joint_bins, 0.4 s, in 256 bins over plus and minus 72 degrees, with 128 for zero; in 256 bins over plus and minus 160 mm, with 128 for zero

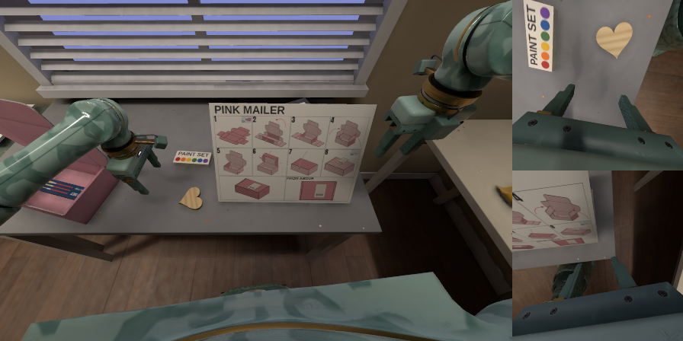R joints 111 75 -96 127 134 -114 89, 384 -330 251, 1 -1 -100, 0 -100 1, 49. L joints 57 48 -54 106 107 -123 -10, 468 264 105, 0 0 -100, -98 18 0, 81. Torso joints 300. Base. Head -6 56. Camera 152 -7 563, 55 -6 -83, -11 -99 0

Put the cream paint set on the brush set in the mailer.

128 128 128 128 128 128 128 114 141 95 129 77 113 131 106 213 128 128 128 128 128 128
